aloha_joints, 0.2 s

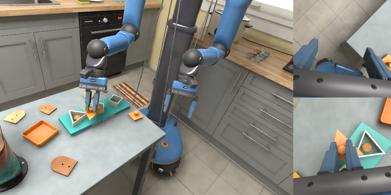R joints -4 4 98 9 -73 162, 561 -148 104, 47 19 -87, 37 -93 0, 18. L joints -18 -19 122 -13 -80 -150, 403 162 114, 45 9 -89, 20 -98 0, 94. Torso joints 727. Camera 1006 183 610, -76 -21 -61, -38 91 16
[-0.320, -0.329, 2.133, -0.233, -1.390, -2.622, 1.00, -0.070, 0.062, 1.705, 0.161, -1.268, 2.827, 0.19, 0.727]

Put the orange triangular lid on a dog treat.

[-0.320, -0.329, 2.132, -0.233, -1.390, -2.622, 1.00, -0.049, 0.036, 1.729, 0.123, -1.255, 2.904, 0.13, 0.727]
